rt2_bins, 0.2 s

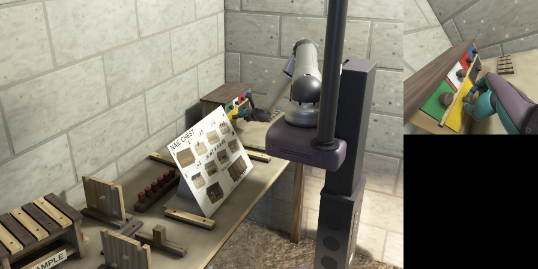R 554 -404 79, 87 4 -50, 5 -100 1, 8, tips 16 29 124, 16 60 125, 6 45 63, -10 43 56, -22 42 51. Base. Camera -397 1360 930, 50 -75 -43, -84 -54 -3

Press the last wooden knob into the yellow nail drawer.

0 129 128 129 128 128 128 255 128 128 128 128 128 128 128 128 128 128 128 128 128 128 128 128 128 128
